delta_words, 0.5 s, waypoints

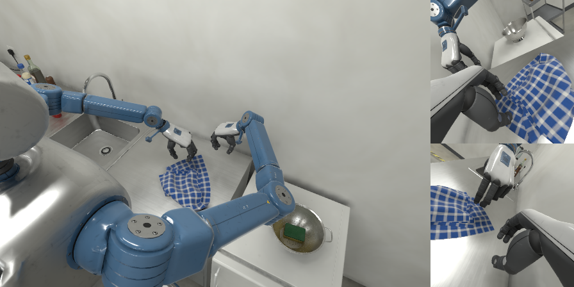R 74 959 888, -1 100 2, -85 -2 52, 48, tips 21 32 177, 34 101 178, 9 101 178, -14 57 94, -30 55 85. L -145 978 837, 1 100 -1, -99 1 11, 46, tips 21 -33 176, 34 -100 178, 9 -100 178, -14 -57 94, -31 -55 85. Camera 1149, 2 72 69, 100 -3 0

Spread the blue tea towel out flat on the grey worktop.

R right 3 near 1 close 1t500500500i499499499m501500500r499500500l500500500 L right 6 down 6 near 9 cw 9 close 5t501495499i500502500m500502499r500500500l501500499
